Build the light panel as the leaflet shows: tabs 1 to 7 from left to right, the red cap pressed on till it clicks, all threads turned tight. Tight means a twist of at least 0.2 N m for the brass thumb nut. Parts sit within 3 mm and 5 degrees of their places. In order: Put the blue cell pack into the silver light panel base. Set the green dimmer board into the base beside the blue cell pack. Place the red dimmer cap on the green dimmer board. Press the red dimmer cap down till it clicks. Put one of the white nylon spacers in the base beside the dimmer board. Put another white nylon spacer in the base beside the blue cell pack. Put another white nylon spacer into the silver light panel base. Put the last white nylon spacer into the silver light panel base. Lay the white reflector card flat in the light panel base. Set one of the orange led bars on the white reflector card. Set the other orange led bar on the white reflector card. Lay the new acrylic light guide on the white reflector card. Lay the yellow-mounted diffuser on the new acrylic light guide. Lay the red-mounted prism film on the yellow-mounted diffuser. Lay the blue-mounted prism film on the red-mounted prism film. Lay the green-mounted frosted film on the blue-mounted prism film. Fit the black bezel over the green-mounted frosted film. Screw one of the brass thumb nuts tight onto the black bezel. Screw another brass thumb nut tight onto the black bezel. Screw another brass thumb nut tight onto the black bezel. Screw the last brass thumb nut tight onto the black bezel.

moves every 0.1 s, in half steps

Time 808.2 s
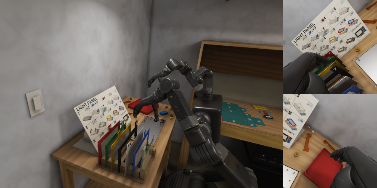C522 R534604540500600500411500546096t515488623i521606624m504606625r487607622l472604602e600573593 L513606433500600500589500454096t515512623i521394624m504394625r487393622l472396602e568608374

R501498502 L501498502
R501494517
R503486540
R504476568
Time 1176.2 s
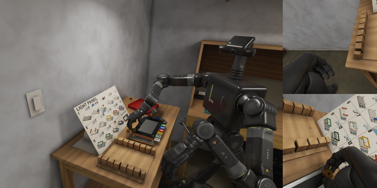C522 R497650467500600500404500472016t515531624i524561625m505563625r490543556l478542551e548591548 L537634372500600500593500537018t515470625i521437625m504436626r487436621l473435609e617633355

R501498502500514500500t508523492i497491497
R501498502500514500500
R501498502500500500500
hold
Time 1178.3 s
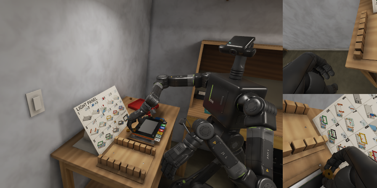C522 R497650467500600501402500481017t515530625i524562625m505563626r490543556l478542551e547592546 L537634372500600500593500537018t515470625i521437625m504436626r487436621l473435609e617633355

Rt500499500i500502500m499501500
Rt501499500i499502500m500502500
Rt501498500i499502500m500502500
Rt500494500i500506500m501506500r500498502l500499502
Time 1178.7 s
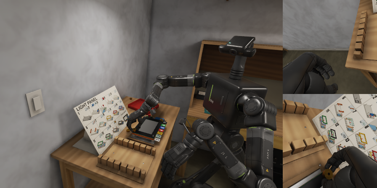C522 R497651467500600501402500481023t516528625i523565625m505566626r490543556l478542551e547592546 L537634372500600500593500537018t515470625i521437625m504436626r487436621l473435609e617633355

Ri500507500r500499504l501497503
Rt500497499i501505500r500497505l501498505
Ri500501500r500499506
Rm501500500r500500504l500500502
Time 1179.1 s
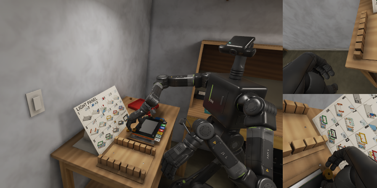C522 R497651467500600501402500481032t515524624i524571625m506570626r490540562l479539556e547592546 L537634372500600500593500537018t515470625i521437625m504436626r487436621l473435609e617633355

Ri500499500r500500504l500500502
Rr500500502
Rr500500502l500500502
hold
Rr500500501l501500502
hold
R501498502500498500500
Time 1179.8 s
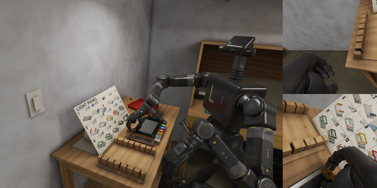C522 R497651467500600501402500481032t515524624i524570625m506570626r490540566l479539560e547592546 L537634372500600500593500537018t515470625i521437625m504436626r487436621l473435609e617633355

R501498502500472500500
R501498502500438500500
R501496504500416500500e513480543
R501498504498410499500
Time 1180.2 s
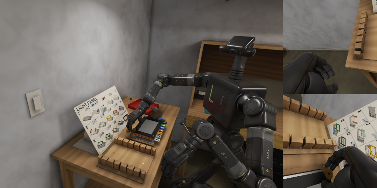C522 R498651467500600501417501444032t515524624i524570625m506570626r490540566l479539560e549590551 L537634372500600500593500537018t515470625i521437625m504436626r487436621l473435609e617633355

R501498504498414499500e503474518
R499496502498418499500
R498494501499422502500
R500496500499422502500
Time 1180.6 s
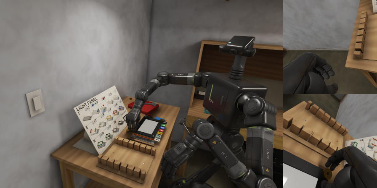C522 R497650467500600501458501409032t515524624i524570625m506570626r490540566l479539560e549588553 L537634372500600500593500537018t515470625i521437625m504436626r487436621l473435609e617633355

R502498501500424500500
R504498501498444499500
R502498501498472499500
hold
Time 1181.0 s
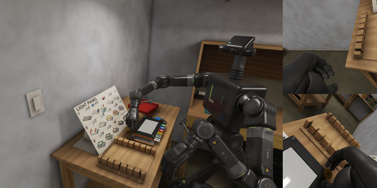C522 R497650467500600500488500401032t515524624i524570625m506570626r490540566l479539560e548592549 L537634372500600500593500537018t515470625i521437625m504436626r487436621l473435609e617633355

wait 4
R501498502
hold
hold
Rt500502500i500496500m500495499
Rt500508500i500491500m500494499
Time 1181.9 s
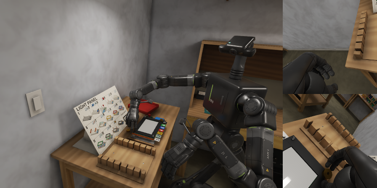C522 R497650467500600500488500401028t516525624i524568625m506568625r490540566l479539560e548592549 L537634372500600500593500537018t515470625i521437625m504436626r487436621l473435609e617633355

Rt500510501i500490500m500494500
Ri500495500m500495500
Rt500497500i500501500m500495500
Rt500504498i499496499m500499499
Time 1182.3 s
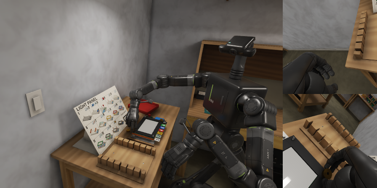C522 R497650467500600500488500401021t515528625i524564626m507563626r490540566l479539560e548592549 L537634372500600500593500537018t515470625i521437625m504436626r487436621l473435609e617633355

Rt501515495i498491497m500495497r500500498l500500498
Rt502521493i498488496m499493496r500500497
R501498502500506500500t502520494l501500497
R501498502500520500500r500500497
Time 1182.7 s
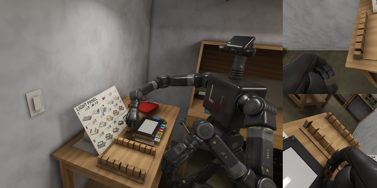C522 R497651467500600500485500401018t514530624i524563625m506562624r490540563l479539557e548592549 L537634372500600500593500537018t515470625i521437625m504436626r487436621l473435609e617633355

R501498502500534500500r500500497l501501497
R501498502499542502500e503476519
R501498502499538502500t505521493i498488496m500491497r500500497l500500498
R501498502500528500500t507524492i498487496m500489496l500500498
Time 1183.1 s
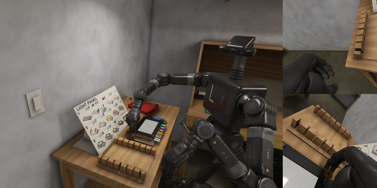C522 R497651467500600500464500407018t512530624i524562625m506564625r490540560l479540554e549588552 L538634372500600500593500537018t515470625i521437625m504436626r487436621l473435609e617633355

R499498502500520500500t508526491i498486496m500487495r500501497l500500498
R499498502500516500500l500501498
R501498502500514500500t508526490r500501498
R501498504500514500500i497488495r500501498l500501499
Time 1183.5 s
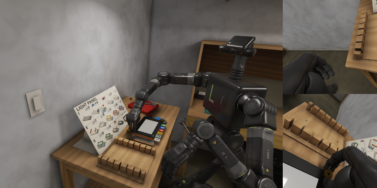C522 R497650467500600500452500412016t513531624i525560625m507564625r490541557l479541552e549587553 L537634372500600500593500537018t515470625i521437625m504436626r487436621l473435609e617633355

R501498504500518500500t508525491i497489496l500501499
R501498502500528500500t508523492r499501499
R501498502502536501500
R501498502500542500500e497488497
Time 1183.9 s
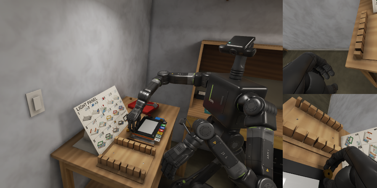C522 R498651467500600501437500422016t513531624i525560625m507564625r490542556l478541551e549586553 L537634372500600500593500537018t515470625i521437625m504436626r487436621l473435609e617633355

R501498502500540500500t509522492i497490496m499488495r500501499
R499498504500530500500
R499498504500520500500t511521493
R501498502500500500500i497491497
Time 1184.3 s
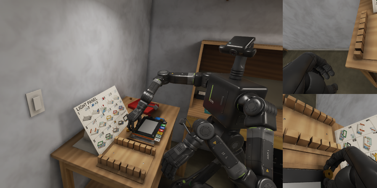C522 R498651467500600500425500434016t512531624i525559625m507564625r490543556l478542551e548585553 L538634371500600500593500537018t515470625i521437625m504436626r487436621l473435609e617634355

hold
hold
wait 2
Rt511521492
R501498502500508500500
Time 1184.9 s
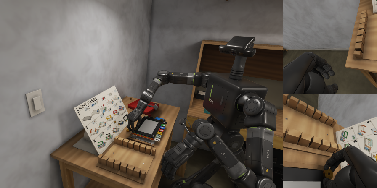C522 R498651467500600500427500432016t513531624i525560625m506564625r490543556l478542551e549585553 L537634372500600500593500537018t515470625i521437625m504436626r487436621l473435609e617633355

R501498502500514500500
R501498502500516500500
R499498502500516500500t512522492i496490496m499487494
R499498502500514500500
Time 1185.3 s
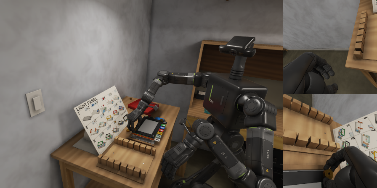C522 R498651467500600500421500438016t514531624i525560625m506564625r490543556l478542551e548586552 L537634372500600500593500537018t515470625i521437625m504436626r487436621l473435609e617633355

R501498502500500500500
hold
hold
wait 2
R501498502500500500500t510522492
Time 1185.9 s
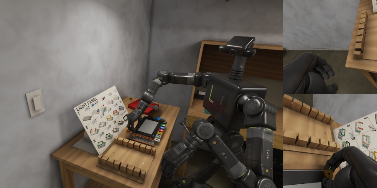C522 R498651467500600500422500438016t515531624i524560625m506564625r490543556l478541551e548586552 L537634372500600500593500537018t515470625i521437625m504436626r487436621l473435609e617634355

R501498502500488500500t505511497i499495498m500494498
R501498502500476500500t500499500i500501500m500500501
R501498502500476500500m500501500
R501498502499482502500t500498500i500502500m500502500
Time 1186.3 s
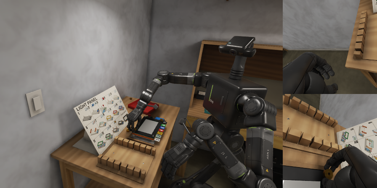C522 R498650467500600501430501429019t515529624i524562625m505565626r490543556l478541551e549585553 L537634372500600500593500537018t515470625i521437625m504436626r487436621l473435609e617633355

R501498502500488500500t500498500i500502500m500502499
R503494503t500497500i500503500m500503500
R503470503t500493500i500509500m500507500r500499502l501498502
R501446511500502500500t500497500i499506500m500503500r500497503l501497503
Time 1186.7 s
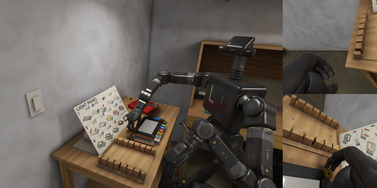C522 R498650467500600501434501425025t515527624i524565625m506568625r490543556l478541551e549585554 L537634372500600500593500537018t515470625i521437625m504436626r487436621l473435609e617634355

R496440543499510502500t500494500i499507500m501506500r500498506l500498505e515466535
R495458578500518500500m501502500r500499504e528472557
R493480606498524499500t500497500i500502500l500500503e538484571
R492500618498526499500r500500502e544498572
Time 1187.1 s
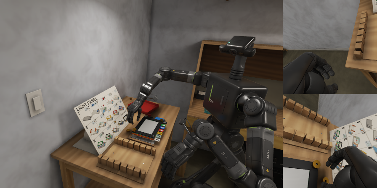C522 R497641479500600500427500432038t515521624i523573625m506574625r490540561l478539556e553580563 L537634372500600500593500537018t515470625i521437625m504436626r487436621l473435609e617634355

R489504622500528500500r500500502l501500502
R490508620500528500500r500500502
R492506618500528500500r500500502l501500502
R492506618500528500500r500500502
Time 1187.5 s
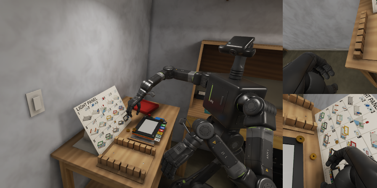C522 R494642502500600500415500447038t515520624i523573625m507574625r490540564l479539558e563580576 L537634372500600500593500537018t515470625i521437625m504436626r487436621l473435609e617634355

R490506618500528500500r500500502l500500501e551496549
R490508620500528500500e546494542
R490506620502528501500
R490506618502528501500
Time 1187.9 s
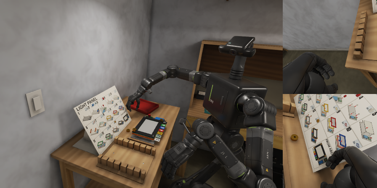C522 R492644526500600500407500464038t515520624i523573625m507574625r490540566l479539559e573580585 L537634372500600500593500537018t515470625i521437625m504436626r487436621l473435609e617634355

R490506618500528500500
R490508618500528500500
R490508618500528500500
R490506618500528500500
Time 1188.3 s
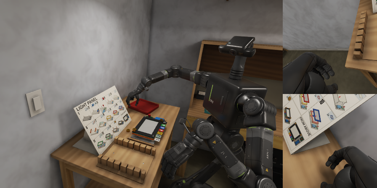C522 R490646549500600500402500482038t515520624i523573625m507574625r490540566l479539559e581580591 L537634372500600500593500537018t515470625i521437625m504436626r487436621l473435609e617634355

R490506618500528500500
R490506618502528501500e520494512
R491508616502526501500
R490504618500528500500
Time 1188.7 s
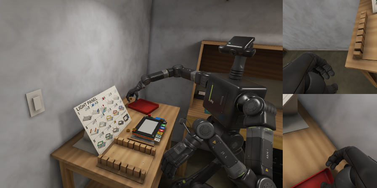C522 R488647572500600500400500501038t515520624i523573625m507574625r490540566l479539559e586580593 L537634372500600500593500537018t515470625i521437625m504436626r487436621l473435609e617634355

R490506618500528500500
R490506618502528501500
R488506617502528501500
R489506615500528500500
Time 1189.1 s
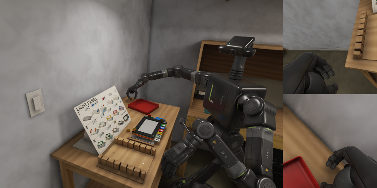C522 R486649595500600500402500520038t515520624i523573625m507574625r490540566l479539559e586581593 L537634372500600500593500537018t515470625i521437625m504436626r487436621l473435609e616634354

R489506613500528500500
R491510607502526501500e472508482
R493524579502520501500
R497536549502512501500
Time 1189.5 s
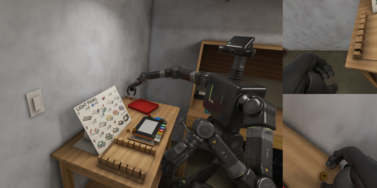C522 R484652616500600499407500536038t515520624i523573625m507574625r490540566l479539559e581583590 L537634372500600500593500537018t515470625i521437625m504436626r487436621l473435609e617634355

R499532520
R500512506
hold
hold
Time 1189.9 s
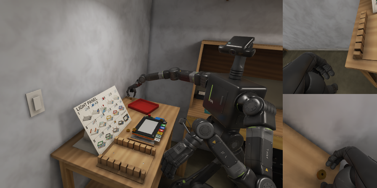C522 R484656619500600500407500538038t515520624i523573625m507574625r490540566l479539559e579586589 L537634372500600500593500537018t515470625i521437625m504436626r487436621l473435609e617634355

hold
hold
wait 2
R501496496
R502496494
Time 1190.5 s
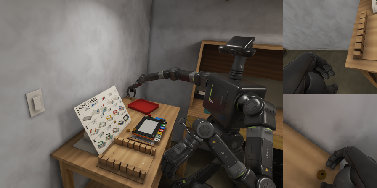C522 R484656618500600500407500538038t515520624i523573625m507574625r490540566l479539559e579586589 L537634372500600500593500537018t515470625i521437625m504436626r487436621l473435609e617634355

hold
R501496496
hold
R501496498
R501498498
R497510497
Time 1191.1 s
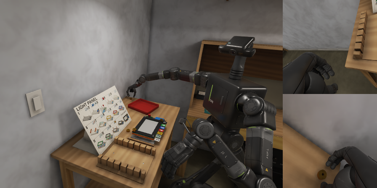C522 R484656618500600500407500538038t515520624i523573625m507574625r490540566l479539559e579586589 L537634372500600500593500537018t515470625i521437625m504436626r487436621l473435609e617634355

R495524496
R495530496
R496526499
R500516500
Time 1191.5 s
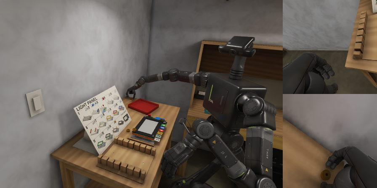C522 R483662618500600500407500538038t515520624i523573625m507574625r490540566l479539559e576589586 L537634372500600500593500537018t515470625i521437625m504436626r487436621l473435609e617634355

hold
R502498499
Rt500502500i500498500m500498500
Rt500507500i500492500m500492500
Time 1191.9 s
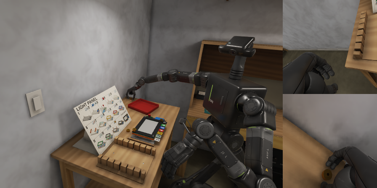C522 R483663618500600500407500538036t515521624i524572625m507572625r490540566l479539559e576589586 L537634372500600500593500537018t515470625i521437625m504436626r487436621l473435609e617634355

Rt500511500i500488500m500488500
Rt500511500i500489500m500488500
Rt500505500i500494500m500495500
Rt500502499i500498499m500499499
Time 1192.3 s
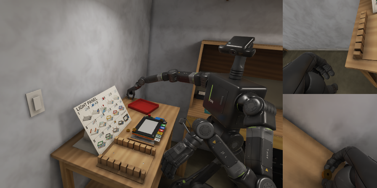C522 R483663618500600500407500538020t515528625i524562626m507563626r490540566l479539559e576589586 L537634372500600500593500537018t515470625i521437625m504436626r487436621l473435609e617634355

Rt501510497i499496498m499496497r500500498l500501498
Rt502518494i499493497m499492496r500500497l501500497
Rt502519494i498491497m499491496l501501497
Rt502519494i498490497m500490496r500500497l501501497
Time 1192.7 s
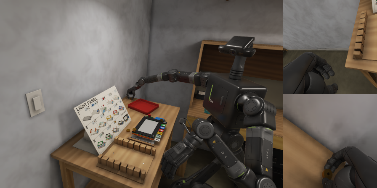C522 R483663618500600500407500538018t515530624i524562625m506563625r490540563l479539556e576589586 L537634372500600500593500537018t515470625i521437625m504436626r487436621l473435609e617634355

Rr500500497
Ri499490497l500500498
Rr500500497l500500498
hold
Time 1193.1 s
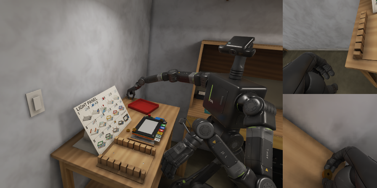C522 R483663618500600500407500538017t515530624i524561625m507562625r490540560l479540554e576589586 L537634372500600500593500537018t515470625i521437625m504436626r487436621l473435609e617634355

R503482497i498491497r500501497l500501498
R504456493500498500500
R509436474500486500500
R519438439500466500500t501519494r500501499l500501499
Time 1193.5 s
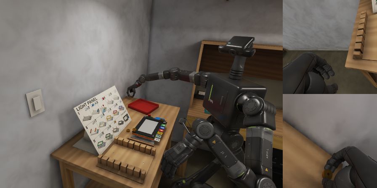C522 R483655615500600500405500532018t515530624i523561625m507562625r490541557l478541552e579586589 L537634372500600500593500537018t515470625i521437625m504436626r487436621l473435609e617634355

R530452409502450501500
R537470390500440500500e550480530
R537478382500434500500r499501499e542484522
R538484380498432499500e531490515
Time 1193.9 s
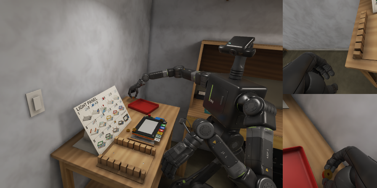C522 R489650597500600501400500498017t515530624i523561625m507562625r490542557l478542551e588582595 L538634372500600500593500537018t515470625i521437625m504436626r487436621l473435609e617634354

R538484380498432499500
R537486382498434499500
R538486380500432500500
R538484380500432500500
